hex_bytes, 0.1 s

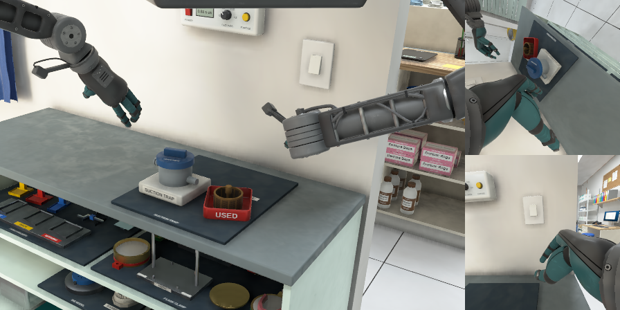R 151 401 1085, -26 68 68, 68 -37 63, 9, tips 15 29 125, 15 64 126, 7 44 74, -10 40 66. L -266 374 1165, -12 67 73, -87 -43 25, 96, tips 15 12 123, 21 -104 125, 4 -107 125, -13 -107 122. Base. Camera 1422, 2 38 93, 100 -4 0

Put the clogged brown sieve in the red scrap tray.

800800800800800800E80800800800800800800800800800800800800800800800800800800000800800800800800800800800800800800800800800800
